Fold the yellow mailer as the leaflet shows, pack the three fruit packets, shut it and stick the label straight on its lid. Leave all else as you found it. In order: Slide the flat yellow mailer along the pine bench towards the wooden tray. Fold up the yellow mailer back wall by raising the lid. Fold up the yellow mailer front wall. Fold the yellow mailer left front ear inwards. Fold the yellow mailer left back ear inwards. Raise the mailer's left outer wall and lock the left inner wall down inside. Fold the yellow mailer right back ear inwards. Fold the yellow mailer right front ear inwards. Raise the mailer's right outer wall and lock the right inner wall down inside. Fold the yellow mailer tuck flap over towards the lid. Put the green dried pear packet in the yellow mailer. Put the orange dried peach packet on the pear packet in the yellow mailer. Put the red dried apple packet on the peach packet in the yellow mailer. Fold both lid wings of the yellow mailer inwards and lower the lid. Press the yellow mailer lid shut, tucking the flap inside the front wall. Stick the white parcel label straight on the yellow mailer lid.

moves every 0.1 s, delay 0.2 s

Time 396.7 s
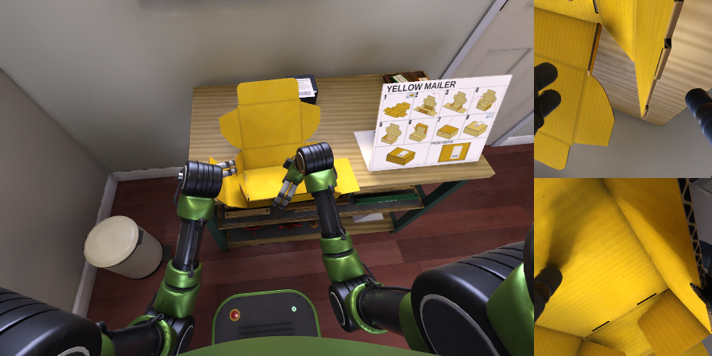C560 R509683342462591482475471407099t500442645i512558646m488558647e547657258 L455659349528571564406533504100t500560646i512442647m488442647e441658241 E495559

Rt500495500 L470499510512529486500
L472506510512529486500
Rt500495501 L475511509512528487500
L482519508512527487500
L491526507511525488500
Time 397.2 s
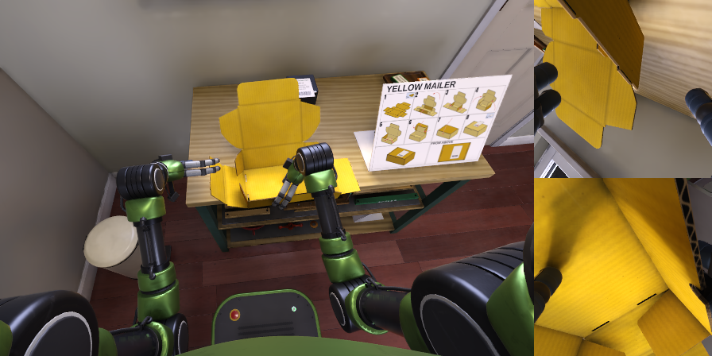C560 R509683342462591482475472407099t500442645i512558646m488558647e547657258 L445657353565553554424546545100t500560646i512442647m488442647e440658241 E495559

L502533505509522489500
Rt500494499m500501500 L511535505507519491500
L518531506504516495500
L521524510501514498500
L524514515499511499500
